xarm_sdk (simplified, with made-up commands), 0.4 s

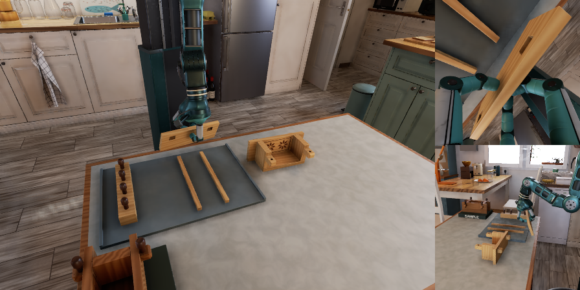R 291 -178 86, -39 -1 -92, -91 15 39, 10, tips 0 -22 137, 8 5 133, -8 5 133. Base. Camera 899 -566 534, -62 53 -57, 64 77 2
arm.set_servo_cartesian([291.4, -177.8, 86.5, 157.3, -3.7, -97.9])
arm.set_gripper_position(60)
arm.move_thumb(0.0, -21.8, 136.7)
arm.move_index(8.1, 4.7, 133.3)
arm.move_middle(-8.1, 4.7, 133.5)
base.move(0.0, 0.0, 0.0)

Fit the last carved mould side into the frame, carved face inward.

arm.set_servo_cartesian([345.2, -161.2, 109.4, 148.0, -12.9, -55.8])
arm.set_gripper_position(0)
arm.move_thumb(0.0, -16.3, 134.3)
arm.move_index(9.4, 5.5, 133.2)
arm.move_middle(-9.3, 5.3, 133.4)
base.move(-0.1, 0.0, 0.0)
